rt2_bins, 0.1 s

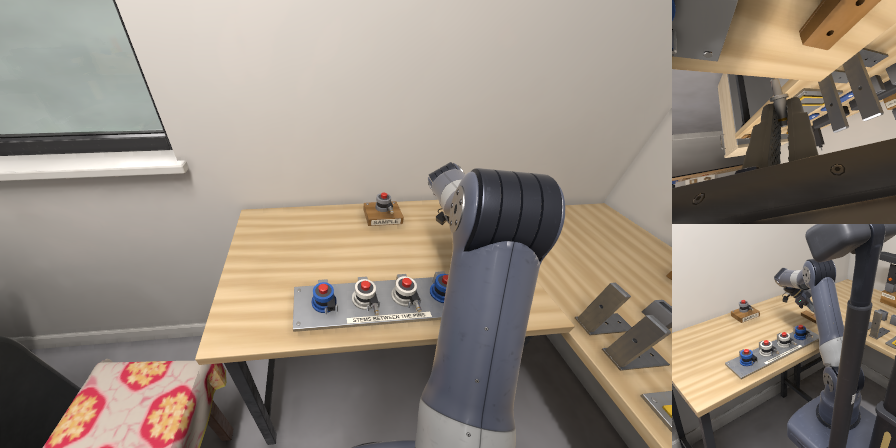R 446 -264 109, -52 -48 -71, 67 -74 1, 9. Base. Camera 27 145 584, 78 -7 -62, -9 -100 0

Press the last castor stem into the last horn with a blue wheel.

0 124 148 129 138 116 119 255 128 128 128
